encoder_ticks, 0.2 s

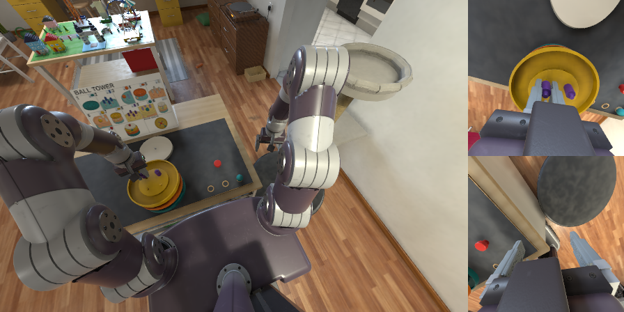R joints 24 15 26 115 0 23 0, 345 -316 921, 0 0 -100, -41 -91 0, 94. L joints 8 15 30 105 0 31 0, 400 235 935, -1 0 -100, 13 -99 0, 19. Torso joints 709. Base. Camera 6 -23 1569, 47 -17 -86, -34 -94 0
2323,2221,2349,3360,2048,2309,2047,94,2135,2214,2389,3245,2044,2395,2052,19,709,0,0,2048

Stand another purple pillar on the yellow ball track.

2323,2221,2349,3360,2048,2309,2047,94,2136,2222,2398,3244,2043,2378,2051,0,709,0,0,2048
